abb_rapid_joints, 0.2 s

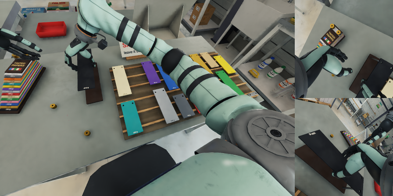R joints 82 26 -40 76 112 -96 1, 563 35 96, 1 0 -100, 8 100 0, 53, tips 15 2 104, 18 68 105, 3 68 105. L joints 130 51 -128 69 -58 77 -111, 621 161 148, -18 -70 -69, -33 -62 72, 30, tips 13 -18 104, 20 -60 106, 5 -61 105. Torso joints 176. Base. Head -26 49. Camera 172 -33 425, 42 -29 -86, -42 -90 9
T_ROB_R: MoveAbsJ [82.4,26.4,-40.0,76.3,111.5,-95.7,0.8], vmax, fine, tool0;
T_ROB_R: g_MoveTo 53.0;
T_ROB_R: Set_thumb [15.4,2.3,104.1];
T_ROB_R: Set_index [18.0,68.2,105.0];
T_ROB_R: Set_middle [3.2,67.6,105.0];
T_ROB_L: MoveAbsJ [130.1,51.2,-127.5,69.3,-57.7,77.3,-111.5], vmax, fine, tool0;
T_ROB_L: g_MoveTo 29.9;
T_ROB_L: Set_thumb [12.8,-18.1,104.3];
T_ROB_L: Set_index [19.7,-60.4,105.6];
T_ROB_L: Set_middle [5.3,-60.8,105.3];
Set_torso [176.4];
Set_base [0.0,0.0,0.0];
Set_head [-25.7,48.8];

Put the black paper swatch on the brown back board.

T_ROB_R: MoveAbsJ [82.6,26.0,-40.1,75.9,111.3,-95.8,0.2], vmax, fine, tool0;
T_ROB_R: g_MoveTo 38.5;
T_ROB_R: Set_thumb [15.0,15.5,103.7];
T_ROB_R: Set_index [17.8,60.1,104.2];
T_ROB_R: Set_middle [3.4,60.3,103.5];
T_ROB_L: g_MoveTo 30.1;
T_ROB_L: Set_thumb [12.9,-17.2,104.7];
T_ROB_L: Set_index [19.6,-60.5,105.6];
T_ROB_L: Set_middle [5.2,-60.9,105.3];
Set_base [0.1,0.0,0.0];
